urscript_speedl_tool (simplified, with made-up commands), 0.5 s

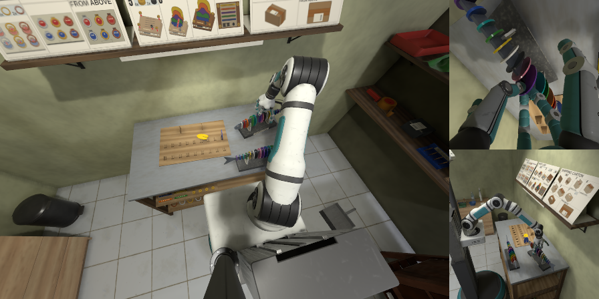R 240 729 723, -15 98 11, -89 -8 -44, 6, tips 0 -8 146, 89 -29 145, 8 10 149, -7 10 148, -89 -29 145. Base. Head -14 59. Camera 897, 0 86 51, 100 0 0

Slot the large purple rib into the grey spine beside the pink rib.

speedl(in_tool([-0.011, 0.020, -0.054, 0.00, 0.00, 0.00]), a=5)
rq_move(231)
set_thumb([0.000, -0.014, 0.002])
set_index([0.035, -0.011, -0.023])
set_middle([0.003, 0.004, -0.003])
set_ring([-0.004, 0.005, 0.000])
set_little([-0.034, -0.011, -0.022])
set_base([0.000, 0.000, 0.000])
set_head([0.00, 0.00])
